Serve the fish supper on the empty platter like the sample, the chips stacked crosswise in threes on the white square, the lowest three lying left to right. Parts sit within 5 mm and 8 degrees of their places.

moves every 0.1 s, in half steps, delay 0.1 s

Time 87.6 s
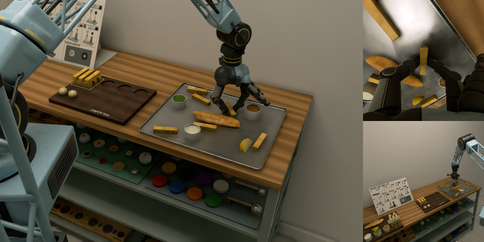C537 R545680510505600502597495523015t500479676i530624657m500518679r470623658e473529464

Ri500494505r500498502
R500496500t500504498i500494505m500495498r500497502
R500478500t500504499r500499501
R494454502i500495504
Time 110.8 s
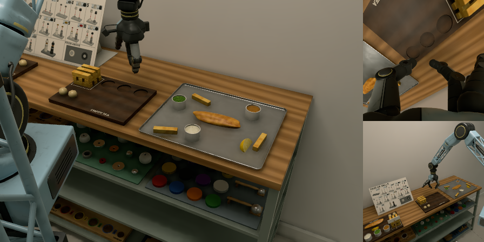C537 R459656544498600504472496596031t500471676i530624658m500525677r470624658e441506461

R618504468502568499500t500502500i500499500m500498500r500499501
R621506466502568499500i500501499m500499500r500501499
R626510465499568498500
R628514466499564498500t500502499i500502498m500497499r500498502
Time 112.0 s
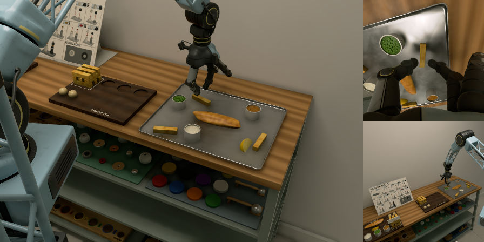C537 R520671527503600504568495573024t500475676i530619662m500521678r470624658e461521465

R499500498500500500500i500503497
Ri500503497
R498500501i500503497
R500502500i500504496
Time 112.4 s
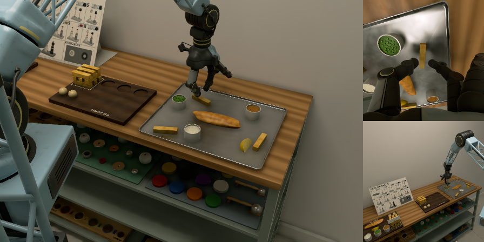C537 R520672527504600504568495573023t500476675i530622660m500522678r470624658e462521465

R497514499
R497530499
R497536499i500503497
R500530500
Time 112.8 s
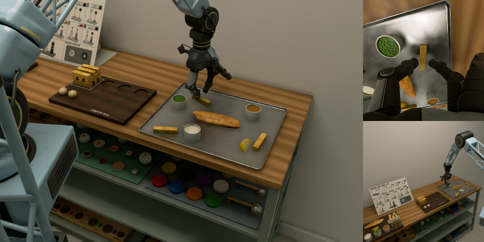C537 R519675527504600504568495573023t500476675i530622660m500522678r470624658e462523466

R500522500
R500516500
Ri500503497
hold
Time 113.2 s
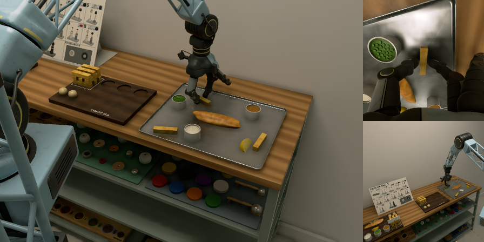C537 R519680527504600504568495573023t500476675i530621660m500522678r470624658e463526468

hold
Ri500505496m500499500
Rt500504500m500496500
hold
Rm500496500
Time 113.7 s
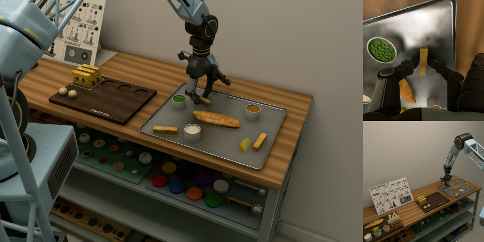C537 R519680527504600504568495573022t500476675i530623659m500521678r470624658e463526468

Rt500504500m500496500
Rt500504500m500496500
Rt500501500i500499500m500498499r500501499
Ri500497503m500497499r500498501
R500498500i500494505r500497503
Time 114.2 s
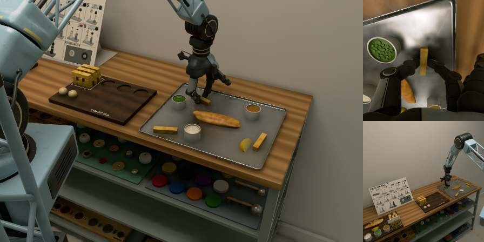C537 R519680527504600504568495573015t500480676i530624658m500518678r470623658e463526468

R500480500t500502499i500493506m500496499r500497503
R496456501500502500500t500503499i500496503
R479428504500504500500
R454418511500508500500i500504497r500499500
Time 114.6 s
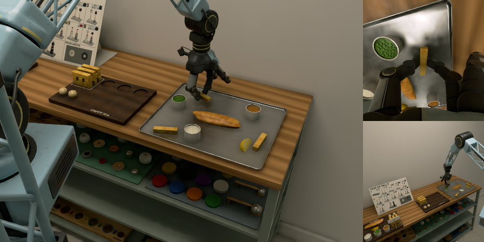C537 R519675528504600504569494573014t500480676i530614666m500518678r470619662e462524467

R422424523500516500500
R394442532500524500500
R376462536498532501500
R371474537498536501500
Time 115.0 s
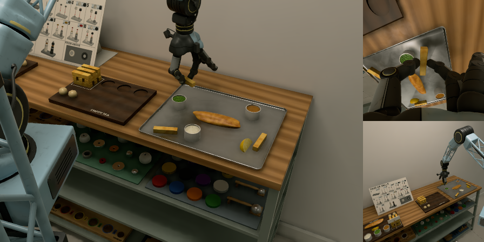C537 R502661532504600504577494563014t500480676i530618663m500518678r470613667e449513465

R371482537499540498500
R371488537499544498500
R369492538500546500500
R371496537498548501500
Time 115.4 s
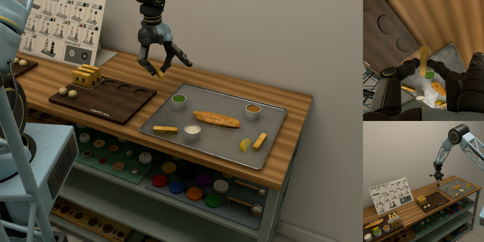C537 R473657540506600502594494534014t500480676i530618663m500518678r470612667e423510469

R370498535498548501500
R369498538500550500500
R368500537500548500500
R371502537500548500500
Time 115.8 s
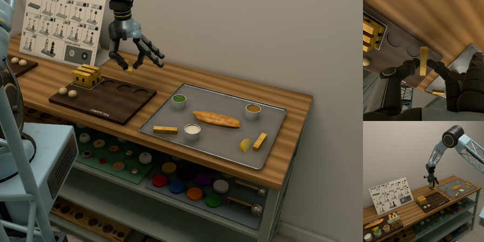C537 R450657547506600500600494505014t500480676i530618663m500518678r470612667e407511471

R371502537500544500500
R371502537500542500500
R373502536500538500500
R377504535500534500500
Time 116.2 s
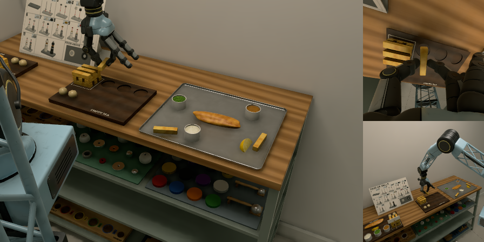C537 R424657554505600498596494474014t500480676i530618663m500518678r470612667e388516472

R391506531500526500500
R408508525501518502500
R443518516501510502500
R474526508501506502500e478522507
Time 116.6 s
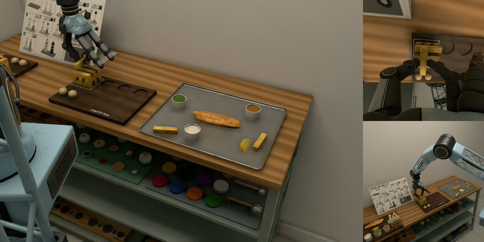C537 R404659560505600497591494458014t500480676i530618663m500518678r470612667e375522472

R494522502e488516508
R500510500500500500500e497506502
R502498499
hold
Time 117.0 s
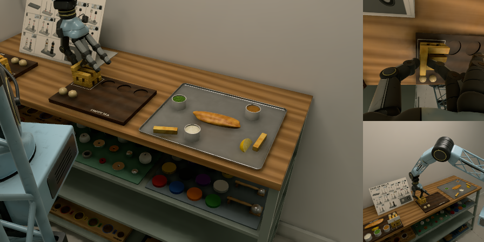C537 R402662560505600497590494457014t500480676i530618663m500518678r470612667e372525473

hold
R501502502t500501500m500498500r500503498
Rt500501500m500499500r500501500
R501502502t500499500m500501500
Rt500499500
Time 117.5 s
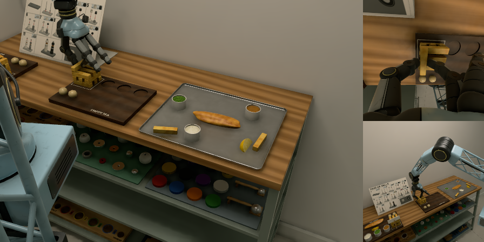C537 R402662560505600497590494457015t500480676i530618663m500518678r470613667e372525473

Rt500498500m500501500r500498501
R502496499m500501500r500497502
R502478499t500497500m500502500r500497502
R506458494500502500500t500498500i500501499m500503500r500500501
